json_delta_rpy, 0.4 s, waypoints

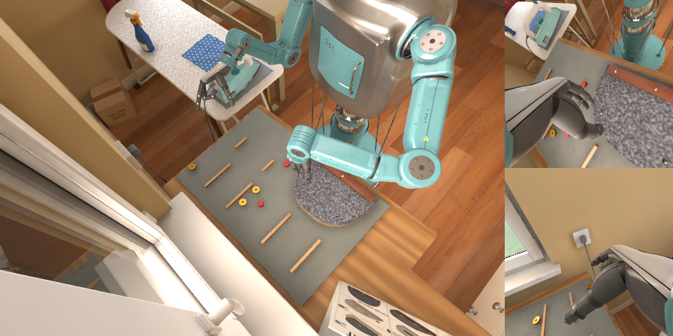R 543 -136 242, 41 71 -58, 86 -50 0, 72, tips 15 -12 123, 15 105 124, 6 44 75. L 433 201 122, 7 44 -90, 12 89 44, 43, tips 15 -18 124, 24 -75 125, 6 -76 125. Base. Camera 730 547 1043, -17 -45 -88, -82 55 -12

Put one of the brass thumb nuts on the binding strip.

{"right": {"position": {"x": -0.1, "y": -0.1, "z": 0.0}, "grip": 0.74, "thumb": {"thumb_x": -0.1, "thumb_y": 0.2, "thumb_z": -0.2}, "index": {"index_x": -0.4, "index_y": -0.3, "index_z": 0.1}, "middle": {"middle_x": -0.3, "middle_y": -0.3, "middle_z": 0.7}}, "left": {"position": {"x": 50.5, "y": -21.1, "z": -9.1}, "rotation": {"roll": -2.8, "pitch": -6.8, "yaw": 29.7}, "grip": 0.44, "thumb": {"thumb_x": 0.1, "thumb_y": -0.1, "thumb_z": 0.2}, "index": {"index_x": 0.0, "index_y": -0.1, "index_z": -0.1}, "middle": {"middle_x": 1.0, "middle_y": 0.6, "middle_z": 0.0}}}
